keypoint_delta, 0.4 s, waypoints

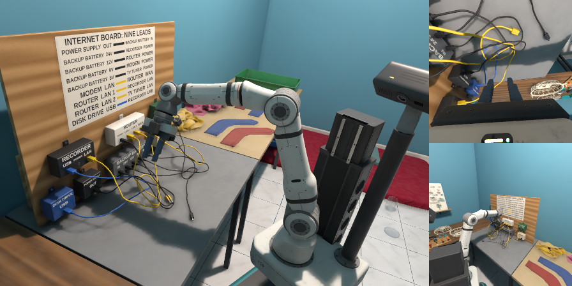R -168 514 833, -24 85 -47, 89 0 -46, 30. Base. Camera 1457, 5 47 88, 100 -10 0

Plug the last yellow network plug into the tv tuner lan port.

R509516525562502463572502516 B500500500
